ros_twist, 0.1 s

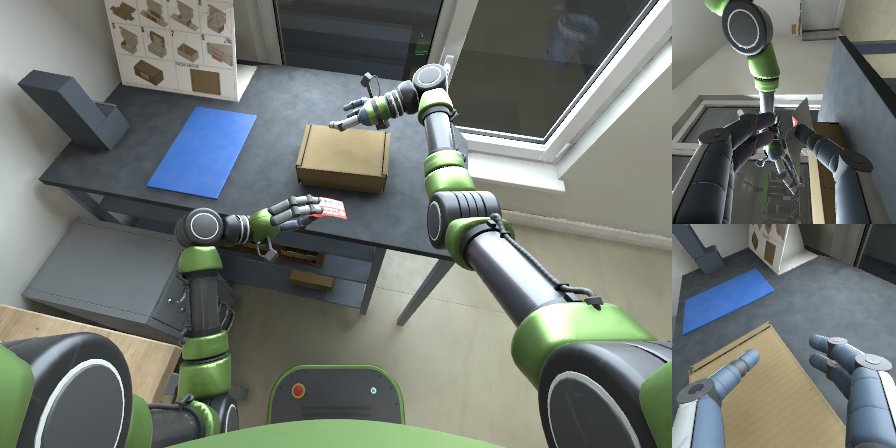R 764 -16 947, 43 70 -58, 80 -58 -12, 54, tips 0 -36 145, 12 35 146, -12 35 146. L 467 44 960, 28 -95 10, 14 -7 -99, 21, tips 0 20 145, 12 -18 147, -12 -19 147. Base. Head 0 60. Camera 101 0 1541, 50 0 -87, 0 -100 0

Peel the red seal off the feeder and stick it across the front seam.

right_twist: {linear: {x: 0.011, y: 0.001, z: -0.115}, angular: {x: 0.00, y: 0.00, z: 0.00}}
right_gripper: {position: 0.055}
right_thumb: {thumb_x: 0.000, thumb_y: 0.000, thumb_z: 0.000}
right_index: {index_x: 0.000, index_y: 0.000, index_z: 0.000}
right_middle: {middle_x: 0.000, middle_y: 0.000, middle_z: 0.000}
left_twist: {linear: {x: 0.000, y: 0.000, z: 0.000}, angular: {x: 0.00, y: 0.00, z: 0.00}}
left_gripper: {position: 0.021}
left_thumb: {thumb_x: 0.000, thumb_y: 0.000, thumb_z: 0.000}
left_index: {index_x: 0.000, index_y: 0.000, index_z: 0.000}
left_middle: {middle_x: 0.000, middle_y: 0.000, middle_z: 0.000}
cmd_vel: {linear: {x: 0.000, y: 0.000}, angular: {z: 0.00}}
head: {pan: 0.00, tilt: 0.00}
